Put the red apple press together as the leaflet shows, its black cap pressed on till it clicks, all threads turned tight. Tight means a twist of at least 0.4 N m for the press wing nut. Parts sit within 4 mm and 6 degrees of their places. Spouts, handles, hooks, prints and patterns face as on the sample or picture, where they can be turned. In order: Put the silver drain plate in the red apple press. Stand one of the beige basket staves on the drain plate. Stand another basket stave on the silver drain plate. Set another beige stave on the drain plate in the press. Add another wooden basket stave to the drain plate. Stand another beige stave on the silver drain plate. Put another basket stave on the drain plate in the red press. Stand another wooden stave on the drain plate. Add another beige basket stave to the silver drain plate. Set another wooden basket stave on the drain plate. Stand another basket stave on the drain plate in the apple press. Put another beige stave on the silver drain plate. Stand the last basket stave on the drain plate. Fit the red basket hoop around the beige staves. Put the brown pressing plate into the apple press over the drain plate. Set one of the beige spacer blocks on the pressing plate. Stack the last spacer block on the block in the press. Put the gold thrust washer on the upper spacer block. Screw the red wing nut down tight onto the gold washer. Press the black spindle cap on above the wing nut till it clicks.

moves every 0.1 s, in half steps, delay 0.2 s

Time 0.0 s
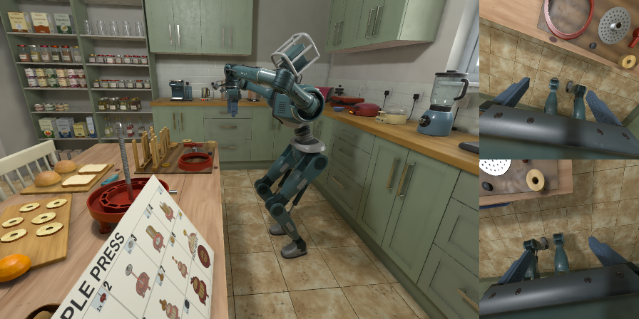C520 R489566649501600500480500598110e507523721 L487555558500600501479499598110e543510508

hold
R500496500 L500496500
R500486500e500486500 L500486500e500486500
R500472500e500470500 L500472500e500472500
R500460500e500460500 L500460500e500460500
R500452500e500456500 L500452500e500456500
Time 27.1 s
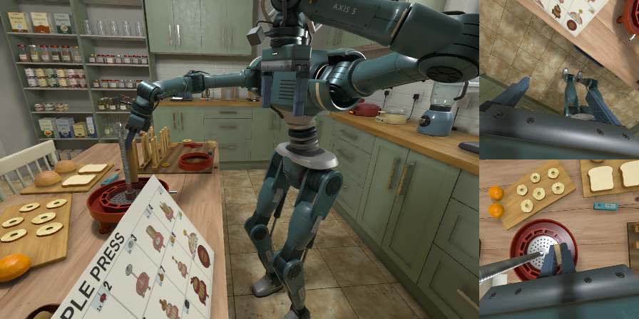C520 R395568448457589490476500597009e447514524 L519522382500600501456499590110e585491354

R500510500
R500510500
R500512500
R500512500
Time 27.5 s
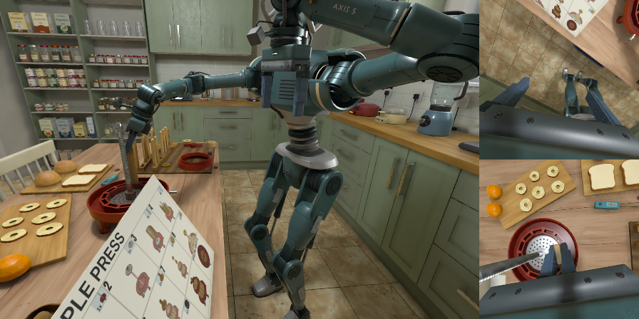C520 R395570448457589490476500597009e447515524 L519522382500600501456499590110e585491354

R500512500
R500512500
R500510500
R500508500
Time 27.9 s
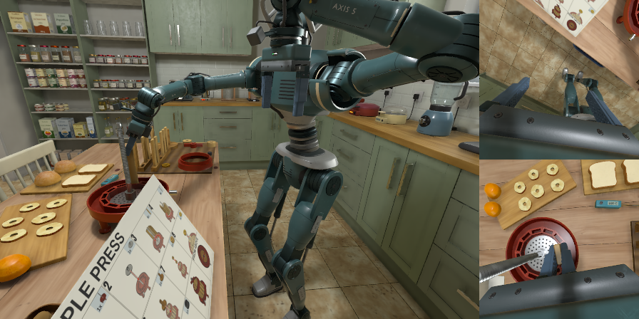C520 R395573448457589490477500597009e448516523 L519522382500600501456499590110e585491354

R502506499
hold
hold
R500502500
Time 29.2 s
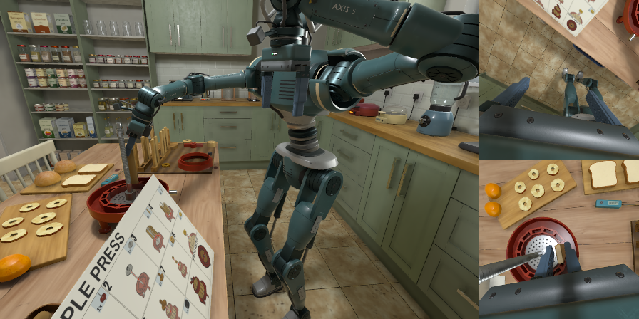C520 R395568448457590489476500597021e447514524 L519522382500600501456499590110e585491354

R493460560500538500500
R492498581500552500500
R491518591500558500500
R492520593500558500500
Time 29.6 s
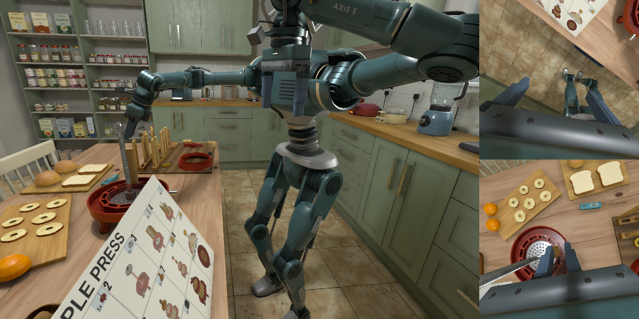C520 R394560460455589501502500600021e446510530 L519522382500600501456499590110e585491354

R493520592500558500500
R494520594500560500500
R494520594500558500500
R495520591500558500500
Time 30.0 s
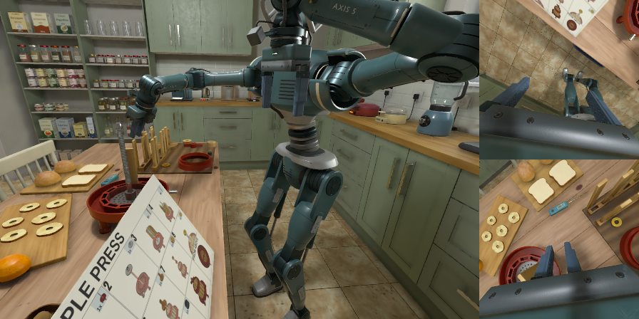C520 R393564480460589520545500589021e447511538 L519522382500600501456499590110e585491354

R495520591500558500500
R497520590500558500500
R497518590500560500500
R497518590500560500500
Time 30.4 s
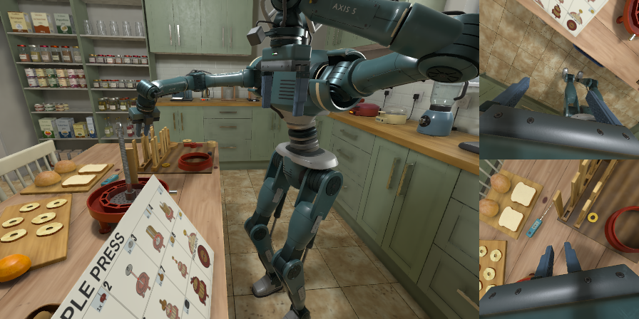C520 R392568500472589535578500562021e448514544 L519522382500600501456499590110e585491354

R497520590500558500500
R498520587500556500500
R499520577500552500500
R500524563500542500500
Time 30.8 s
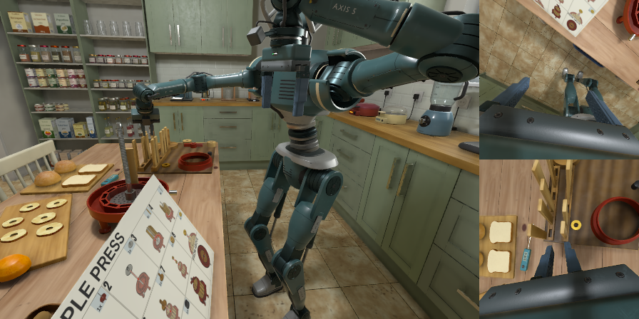C520 R391572519490589544597500522021e449516549 L519522382500600501456499590110e585491354

R498526540500526500500
R498524517500512500500
R502514503
hold
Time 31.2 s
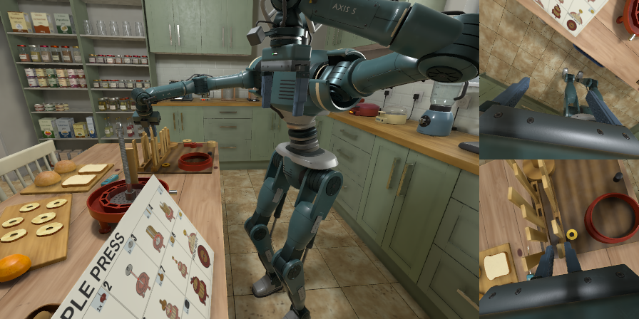C520 R391577528500589545600500501021e449518551 L519522382500600501456499590110e585491354

R500500500
hold
hold
R499518498
R497534499
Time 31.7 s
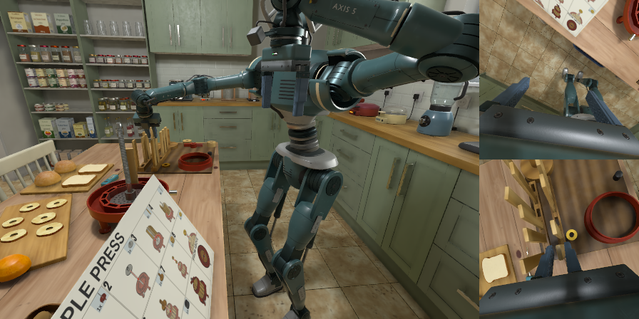C520 R391578528500589545600500501021e449518551 L519522382500600501456499590110e585491354

R498542501
R500536500
R500524500
R500512500
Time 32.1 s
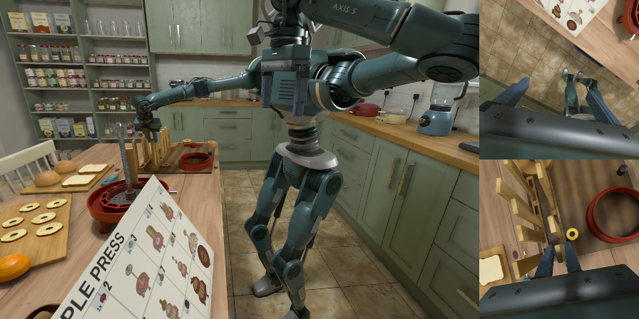C520 R391586528500589545600500501021e450522549 L519522382500600501456499590110e585491354

R500504500
hold
R500500500500500500478
hold
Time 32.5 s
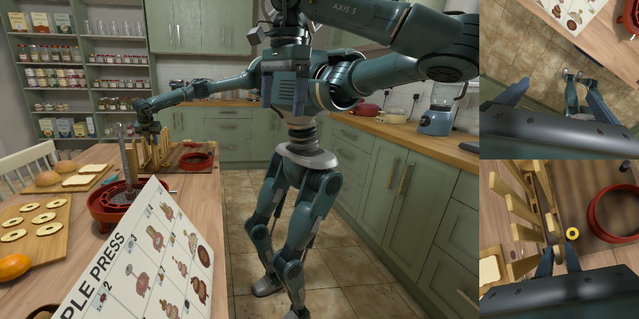C520 R391587528500589545600500501021e450522549 L519522382500600501456499590110e585491354

hold
hold
hold
hold
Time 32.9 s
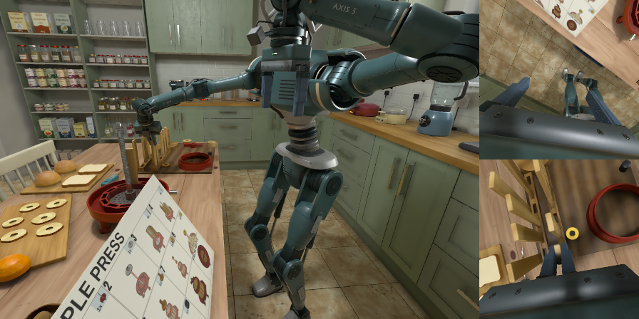C520 R391587528500589545600500501009e450522549 L519522382500600501456499590110e585491354

R500478500
R500452500
R500428500
R500416500
R500398500
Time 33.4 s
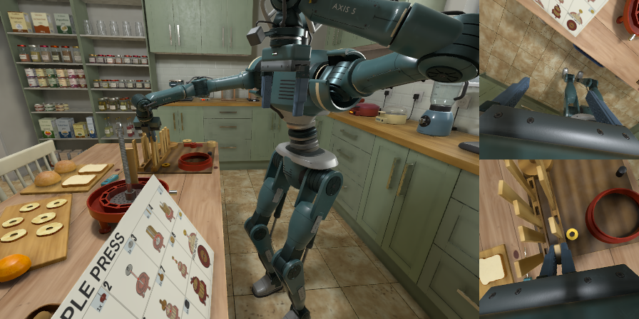C520 R391578528499589545600500501009e449518551 L519522382500600501456499590110e585491354

R500384500
R500376500e497440502
R500380496502498499500e498426492
R497384483502490499500e503410485
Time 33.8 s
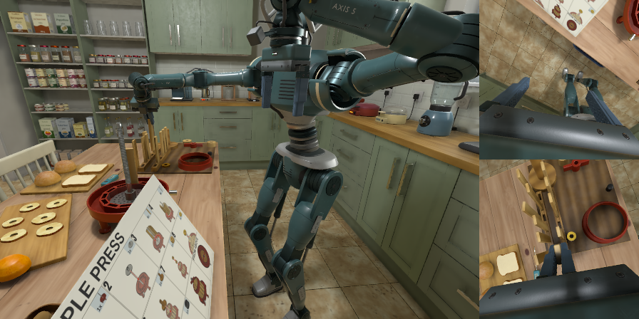C520 R391554528499589545600500501009e449508553 L519522382500600501456499590110e585491354

R496388473502480499500e507404477
R494402466502474499500e510418473
R494424466500476500500e508440474
R497452474500482500500e508460482
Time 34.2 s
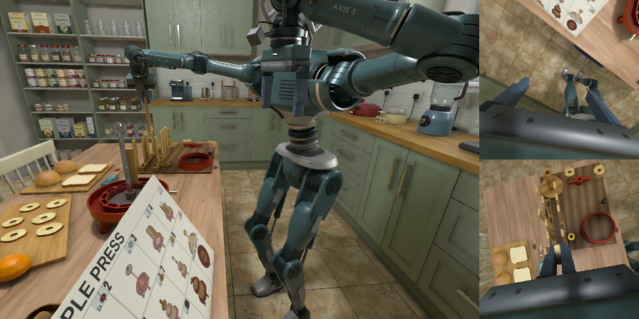C520 R390530523494589545599500514009e450489548 L519522382500600501456499590110e585491354

R498472485500488500500e506474490
R499488494
R499496498
hold
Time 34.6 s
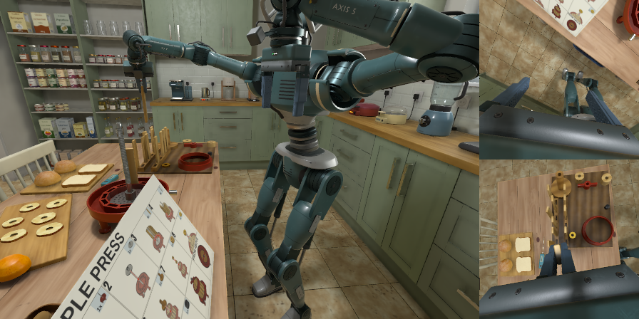C520 R390523519489589544597500524009e451483545 L519522382500600501456499590110e585491354

hold
B501502504
B506507517
B511514534
B516521550
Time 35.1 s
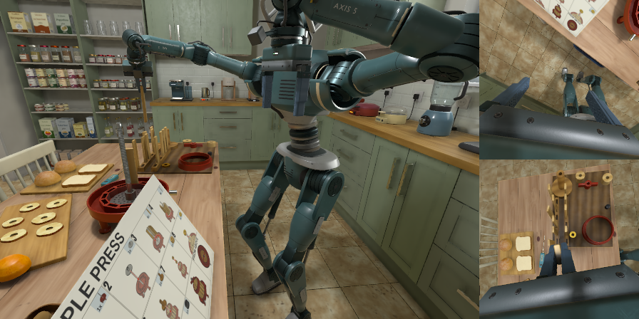C520 R389523515489589543597500525009e450483542 L521522381500600500455500589110e587491353

B520526560
B522529565
B521529565
B519526559
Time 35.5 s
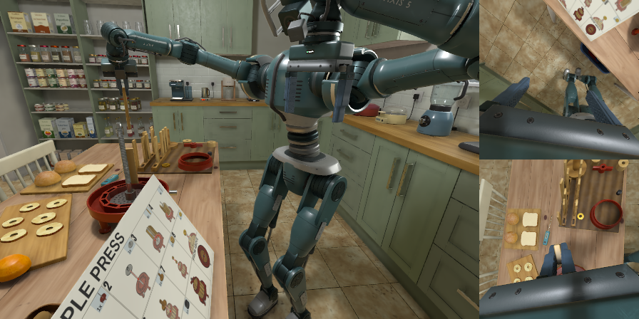C520 R384523472482589541591500541009e440483509 L537522362500600500440499580110e607491347

B515520548
B511514534
B505506516
hold
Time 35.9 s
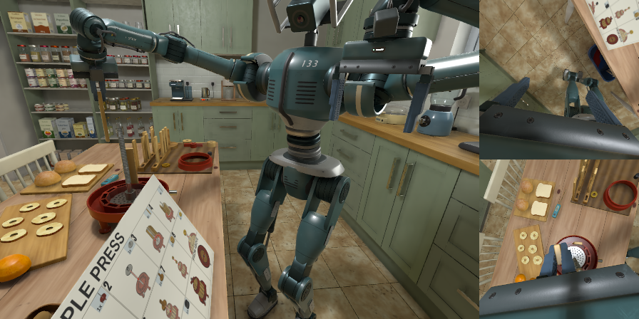C520 R387523434475589538584500554009e436483480 L554522348499600501429499570110e625491344

hold
hold
hold
hold
